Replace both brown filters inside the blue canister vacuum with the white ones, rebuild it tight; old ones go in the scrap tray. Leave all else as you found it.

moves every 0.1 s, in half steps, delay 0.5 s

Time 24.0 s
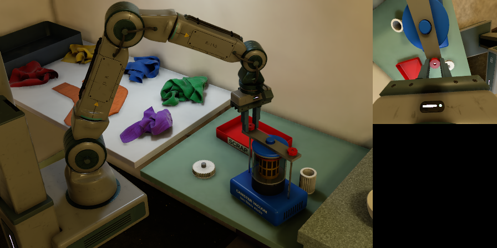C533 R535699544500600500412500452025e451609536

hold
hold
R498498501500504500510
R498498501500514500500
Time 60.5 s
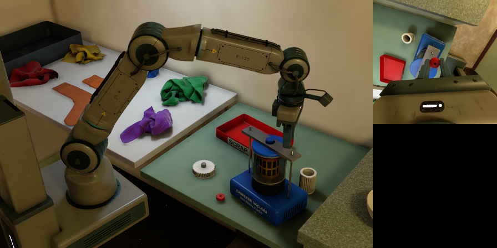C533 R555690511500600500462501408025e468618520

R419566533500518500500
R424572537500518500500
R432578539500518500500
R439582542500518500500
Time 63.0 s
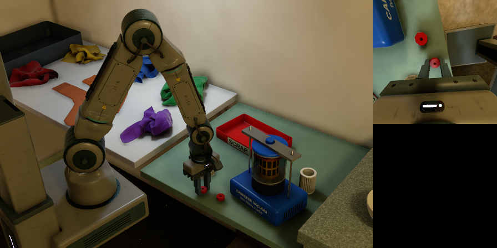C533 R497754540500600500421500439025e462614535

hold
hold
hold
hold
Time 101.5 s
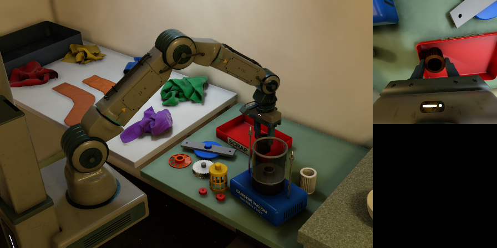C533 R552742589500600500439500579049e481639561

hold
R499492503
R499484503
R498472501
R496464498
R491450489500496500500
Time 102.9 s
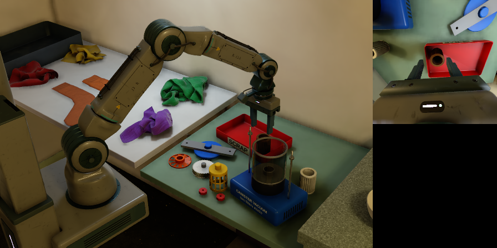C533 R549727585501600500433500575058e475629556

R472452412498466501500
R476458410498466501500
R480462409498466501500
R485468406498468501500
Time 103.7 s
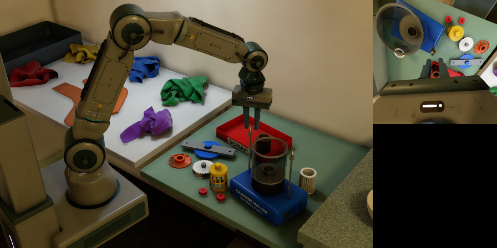C533 R536702549501600500405501531018e455611535

R500526493
R498518501
hold
hold
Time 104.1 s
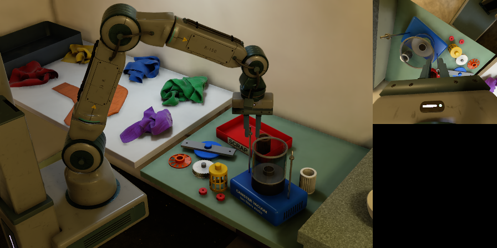C533 R535698532501600500401501514018e451608529

hold
R499514503
R499526503
R499536503
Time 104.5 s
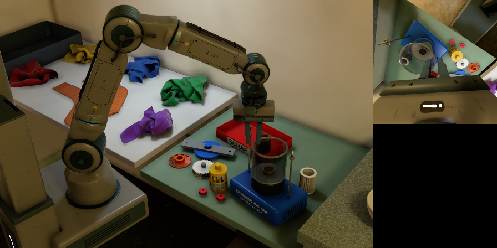C533 R535702529500600500401500513018e452609528

R498538501
R497534502
R498524501
hold
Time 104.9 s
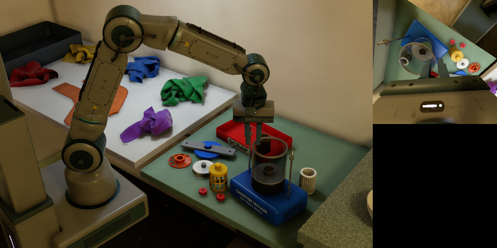C533 R535703530500600500401500513018e452609528

R498504501
hold
R499502503500500500496
hold
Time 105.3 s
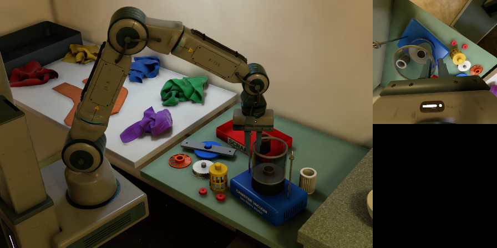C533 R535710530500600500401500513018e455610528

hold
R497500502500500500496
hold
R498502501500500500497
R498502501
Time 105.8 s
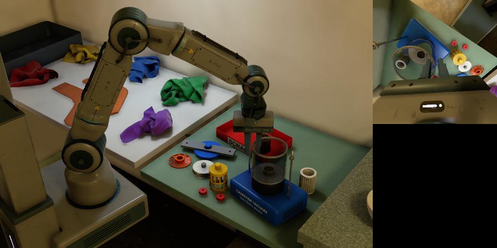C533 R535711530500600500401500513018e456610528

R498502501500500500497
hold
hold
hold
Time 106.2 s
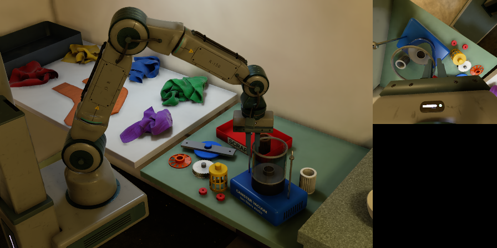C533 R535711530500600500401500513005e456610528

hold
R499492503500500500506
R499482503
R498470501
R499466503
R513466513
R530472526499500498500
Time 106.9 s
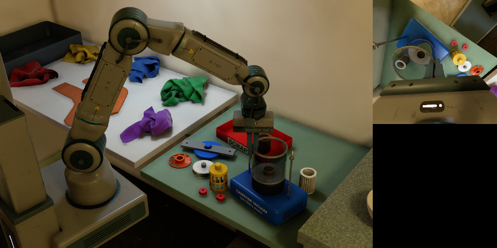C533 R535711530500600500401500513003e456610528

R556484543
R576494557
R590506567
R593514568
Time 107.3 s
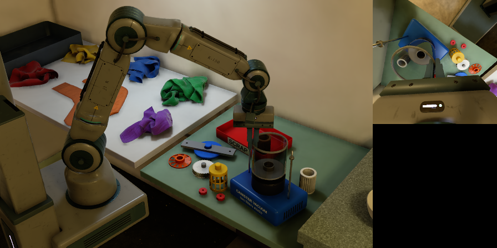C533 R535705530500600500401500513003e454610528

R593524565
R593532561
R593544556
R588556549
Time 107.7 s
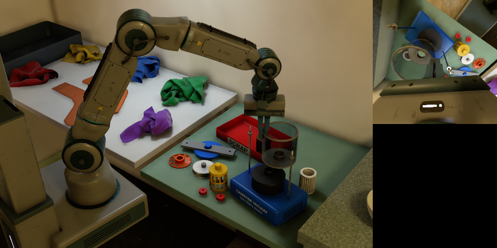C533 R543701536500600500401500513003e461614531

R580574536
R566586521
R543594502
R521592492
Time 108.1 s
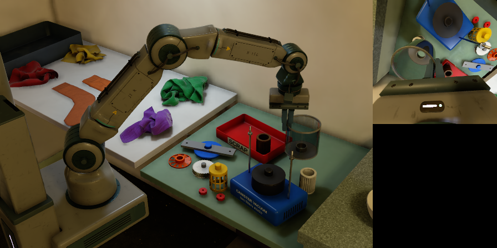C533 R563705549500600500401500513003e479628537

R505572490
R500548496
R497522499
R497508499
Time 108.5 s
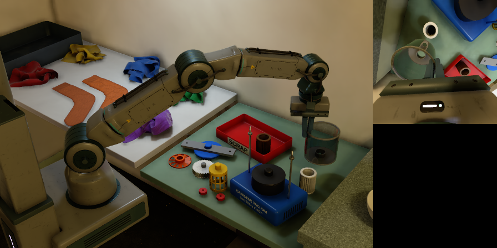C533 R582720558500600500401500513003e495650542

hold
R498500501
hold
R497506502
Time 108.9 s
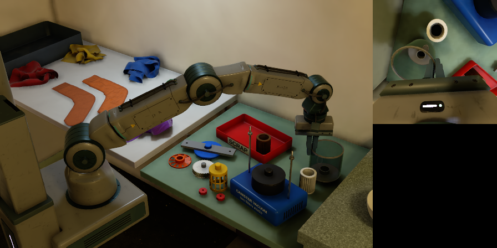C533 R585734557500600500401500513003e499657542

R497510502
R498512501
R498510501
R498508501
R498510501
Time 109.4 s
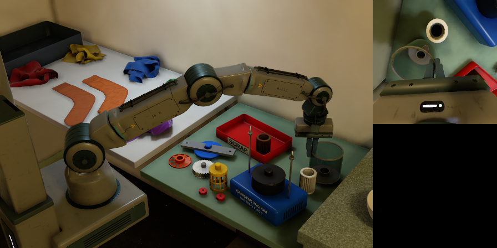C533 R585736557500600500401500513003e500658542

R498500501
hold
hold
hold
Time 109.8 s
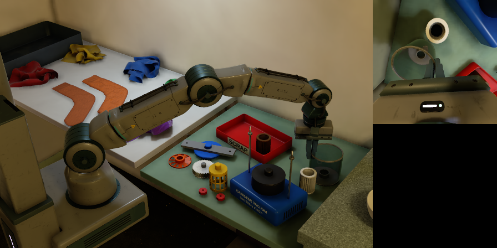C533 R585738557500600500401500513003e500658542

hold
hold
R497502499500500500514
hold
hold
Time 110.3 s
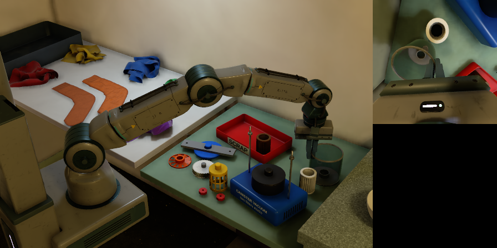C533 R585738557500600500401500513003e500658542

hold
R497500502
hold
hold
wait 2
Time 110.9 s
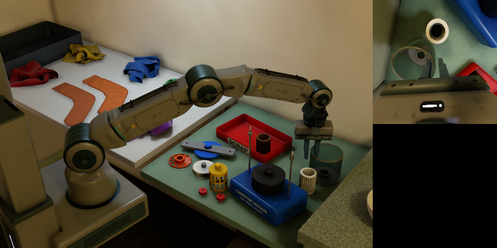C533 R585738557500600500401500513017e500658542

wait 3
R496490500
R496478500
R497462502
R496454500500502500500
R486448492500508500500
R469444479500516500500
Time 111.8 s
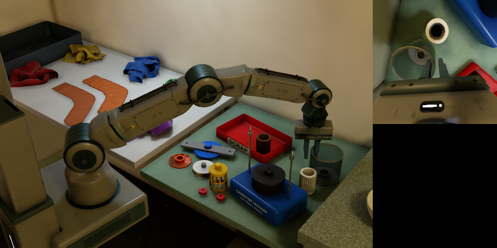C533 R585738557500600500401500513017e500658542

R448448464500530500500
R430452451500544500521
R418462442500552500500
R416470439500554500500
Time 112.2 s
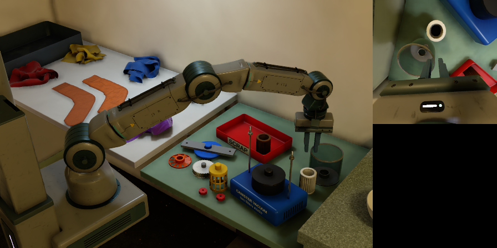C533 R585729557500600500401500514017e499655542

R414480440500556500500
R416484439500554500500
R421490443501546502500
R431494448499536503500
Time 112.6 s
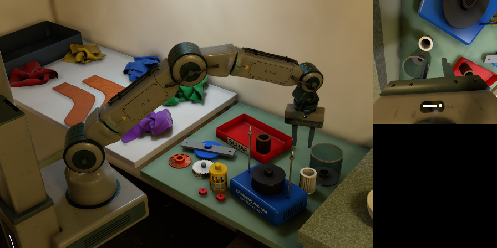C533 R574719548500600500407500537038e490640538

R449502463499522503500
R466506479498510501500
R482514490
R495518499
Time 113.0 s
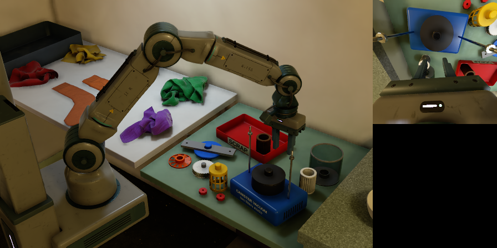C533 R557715535501600500429501570038e475623535

R498516501500500500500
hold
hold
R499500503
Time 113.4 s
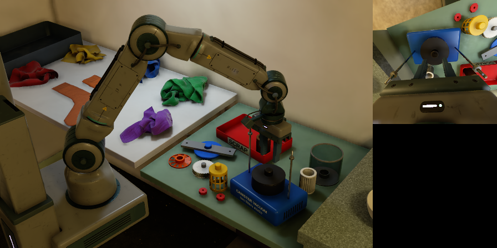C533 R547715528500600500439500579038e467617532

hold
hold
hold
R499502503
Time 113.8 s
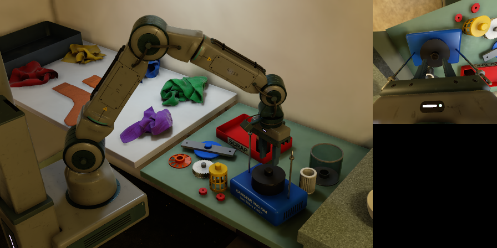C533 R547717528500600500439500580038e467617532

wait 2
R499500503
hold
R498508501
R500524500
R500540500
R498550501
R497548502
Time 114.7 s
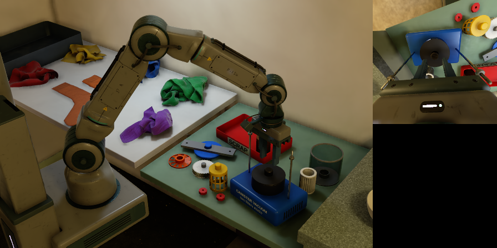C533 R547717528500600500439500579038e467617532

R498536501
R499522503
R499510503
hold
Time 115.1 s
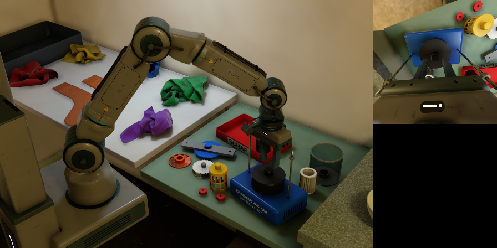C533 R547721528500600500439500579038e469619532

hold
R498500501500500500481
hold
hold
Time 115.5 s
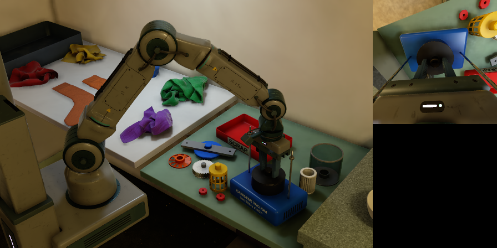C533 R547729528500600500439500579038e472621532

hold
hold
hold
R498492501
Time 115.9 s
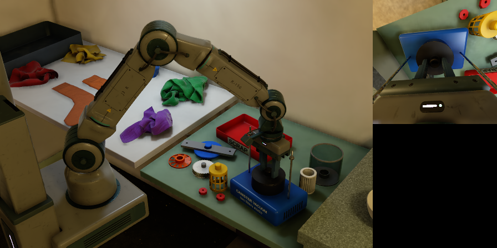C533 R547729528500600500439500579025e472621533

R498482501
R498468501
R498460501
R498458501
R499458503
R507462515
R518468529
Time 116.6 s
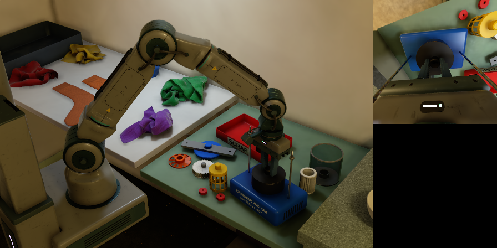C533 R547727528500600500439500579025e472621532

R534482552
R545492571
R551508584
R552522586
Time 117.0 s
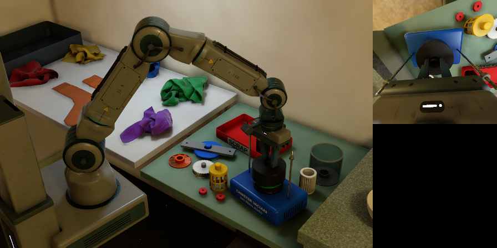C533 R547719528500600500439500579025e468618532

R550542582
R542556577
R533574566
R523584554
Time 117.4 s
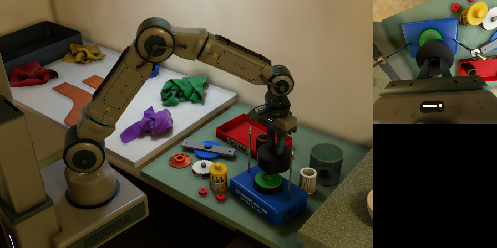C533 R554714537500600500439500579025e471621536

R513586537
R504580521
R498560508
R498540504
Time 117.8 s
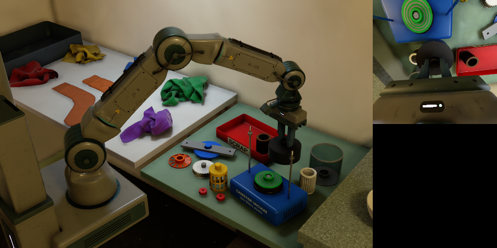C533 R564721554500600500439500579025e481631544

R498520501
hold
hold
hold
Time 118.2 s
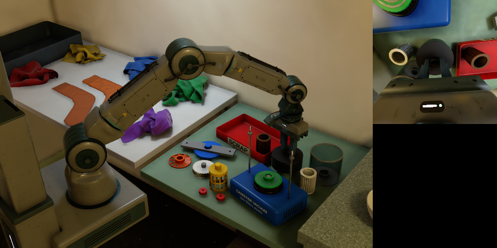C533 R568738562500600500439500579025e488641549

hold
hold
R497500499
hold
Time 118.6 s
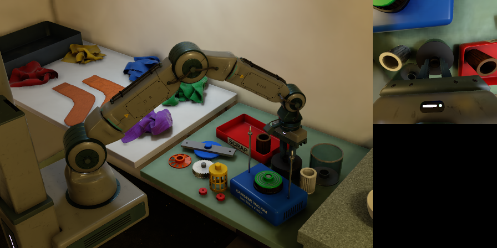C533 R568744562500600500439500579025e490643549

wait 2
R498502501
R498506501
R498510501
R498512501
R498510501
R498510501
R498510501
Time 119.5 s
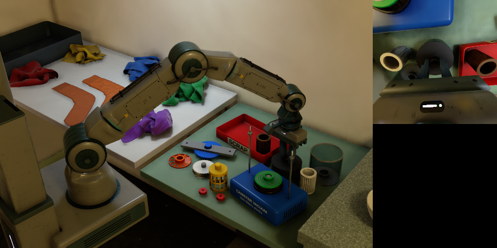C533 R568744562500600500439500579025e490643549

R498500501
hold
hold
hold
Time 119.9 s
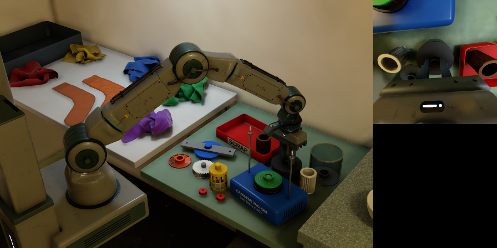C533 R568745562500600500439500579025e490644549

hold
hold
R498502501500500500514
hold
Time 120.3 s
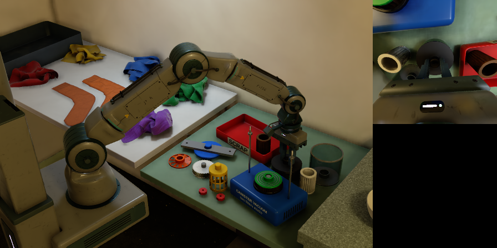C533 R568745562500600500439500579025e490644549

hold
hold
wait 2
R498494501
R498486501
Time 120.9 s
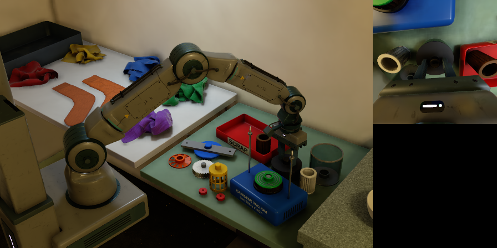C533 R568745562500600500439500579039e490644549

R498476501
R498468501
R496454493500504500500
R493440481500508500500
R482432459500516500500
R472432442500524500504
R461438432500528500500
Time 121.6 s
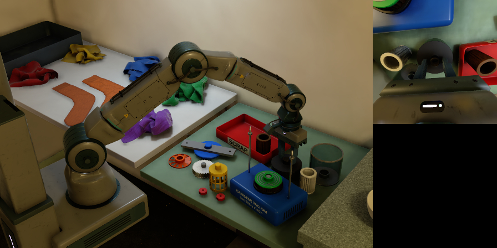C533 R568743562500600500439500579039e490643549

R455446426500528500500
R448454422500526500500
R445462421498526501500
R448472429498524501500
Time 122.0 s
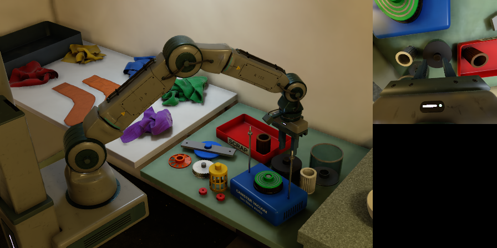C533 R567731558500600500444500583039e485636546

R454482439500518500500
R464490456500510500500
R476498472
R488512488498502501500
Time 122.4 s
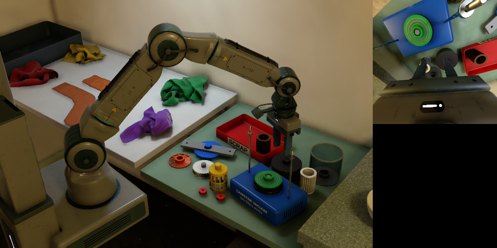C533 R558719542501600500461500592043e475625540

R495518496
R498514501
R499506503
hold
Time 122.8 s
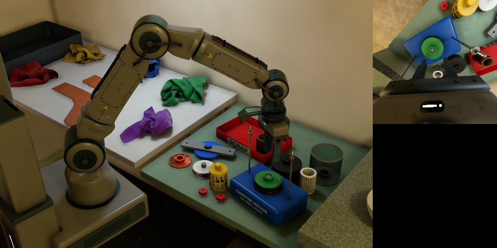C533 R548715529501600500474500596043e467618535

hold
hold
R499516503
R499530503
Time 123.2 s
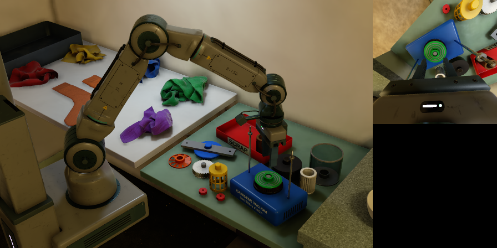C533 R547717528500600500475500597043e467618535

R499546503
R498552501
R497554502
R497552502
R499540503
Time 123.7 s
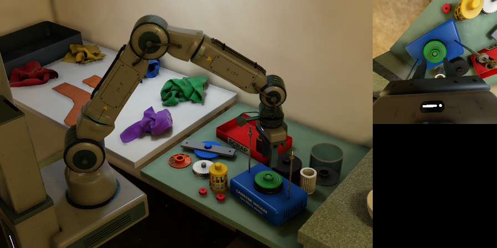C533 R547718528500600500475501597043e468618535

R498528501
R498514501
hold
hold
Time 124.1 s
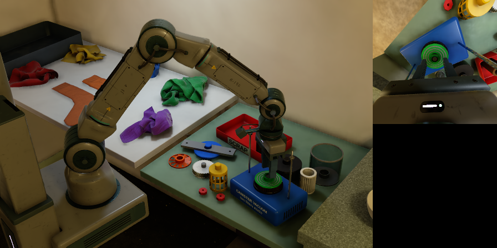C533 R547729528500600500475500597043e472621535

R499500503500500500480
hold
hold
R498502501
